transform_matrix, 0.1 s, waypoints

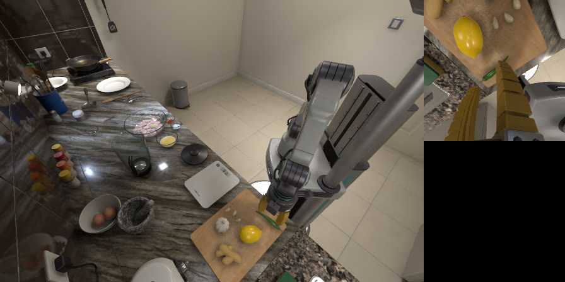R 209 338 108, 0 -1 -100, 39 -92 0, 59. Camera 399 635 754, 7 -70 -71, -100 -9 -1
matrix: 0.922 0.386 -0.001 0.209 0.386 -0.922 -0.005 0.338 -0.003 0.005 -1.000 0.108; gripper: 0.059

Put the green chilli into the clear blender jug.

matrix: 0.922 0.388 -0.002 0.198 0.388 -0.922 0.001 0.354 -0.001 -0.002 -1.000 0.081; gripper: 0.058
